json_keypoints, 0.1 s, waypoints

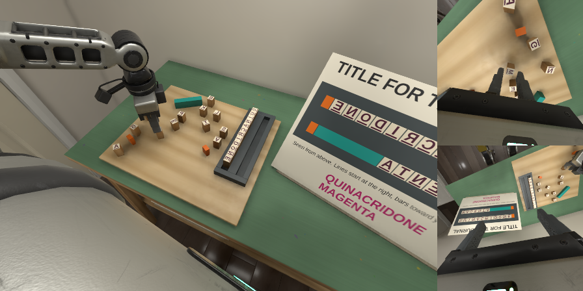R 402 28 463, 0 0 -100, 0 100 0, 110. L 345 392 71, 0 0 -100, 66 75 0, 28. Base. Head 32 53. Camera 103 39 496, 51 31 -80, 52 -85 0
{"right": {"points": [402.2, 27.8, 583.0, 402.2, -37.1, 462.9, 402.2, 92.9, 463.0]}, "left": {"points": [344.5, 392.0, 191.4, 360.3, 410.1, 71.3, 328.8, 373.9, 71.4]}, "base": [0.0, 0.0, 0.000], "head": [0.550, 0.932]}

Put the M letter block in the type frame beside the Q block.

{"right": {"points": [402.4, 28.1, 582.9, 402.4, -36.9, 462.9, 402.4, 93.1, 462.9]}, "left": {"points": [344.6, 392.4, 179.5, 360.3, 410.0, 59.5, 329.0, 373.7, 59.6]}, "head": [0.545, 0.916]}
